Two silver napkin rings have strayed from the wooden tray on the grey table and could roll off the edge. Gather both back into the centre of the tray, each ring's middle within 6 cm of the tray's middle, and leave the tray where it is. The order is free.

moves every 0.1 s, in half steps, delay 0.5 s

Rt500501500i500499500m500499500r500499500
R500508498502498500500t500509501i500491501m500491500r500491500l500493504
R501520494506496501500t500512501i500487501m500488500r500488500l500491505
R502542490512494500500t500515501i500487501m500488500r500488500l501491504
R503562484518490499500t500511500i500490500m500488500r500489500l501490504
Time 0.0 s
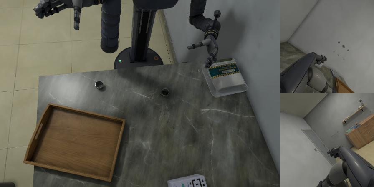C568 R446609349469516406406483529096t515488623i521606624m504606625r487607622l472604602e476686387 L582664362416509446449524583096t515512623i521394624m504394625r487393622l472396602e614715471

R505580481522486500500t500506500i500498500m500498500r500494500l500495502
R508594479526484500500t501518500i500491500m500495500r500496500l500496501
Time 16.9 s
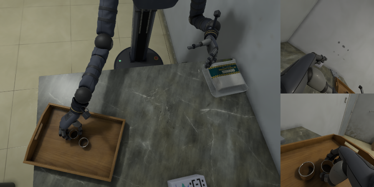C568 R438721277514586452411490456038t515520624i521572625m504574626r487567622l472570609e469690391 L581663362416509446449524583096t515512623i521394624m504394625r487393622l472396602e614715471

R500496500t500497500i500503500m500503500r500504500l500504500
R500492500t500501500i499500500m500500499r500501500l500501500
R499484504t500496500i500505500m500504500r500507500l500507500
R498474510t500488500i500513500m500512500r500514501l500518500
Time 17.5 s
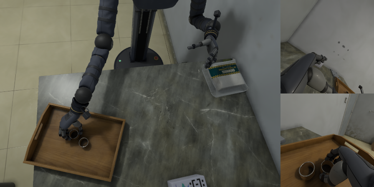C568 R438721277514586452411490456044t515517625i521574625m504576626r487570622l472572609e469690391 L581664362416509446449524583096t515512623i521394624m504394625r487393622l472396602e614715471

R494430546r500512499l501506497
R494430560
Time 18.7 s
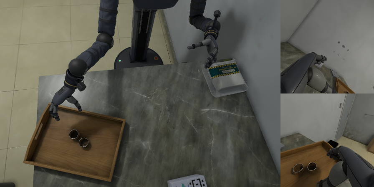C568 R435696299514586452411490456084t515497625i521596625m504596625r487597622l473594607e469699401 L581664362416509446449524583096t515512623i521394624m504394625r487393622l472396602e614715471

hold
hold
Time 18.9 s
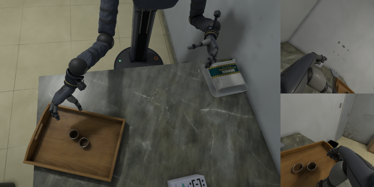C568 R435697299514586452411490456084t515497625i521596625m504596625r487597622l473594607e469699401 L582664362416509446449524583096t515512623i521394624m504394625r487393622l472396602e614715471

hold
hold
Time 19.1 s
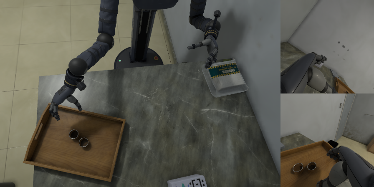C568 R435697299514586452411490456084t515497625i521596625m504596625r487597622l473594607e469699401 L581663362416509446449524583096t515512623i521394624m504394625r487393622l472396602e614715471

hold
hold
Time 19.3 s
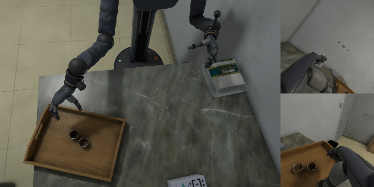C568 R435697299514586452411490456084t515497625i521596625m504596625r487597622l473594607e469699401 L581664362416509446449524583096t515512623i521394624m504394625r487393622l472396602e614715471

hold
hold
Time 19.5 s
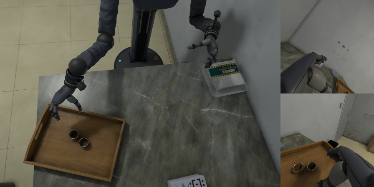C568 R435697299514586452411490456084t515497625i521596625m504596625r487597622l473594607e469699401 L581664362416509446449524583096t515512623i521394624m504394625r487393622l472396602e614715471

done
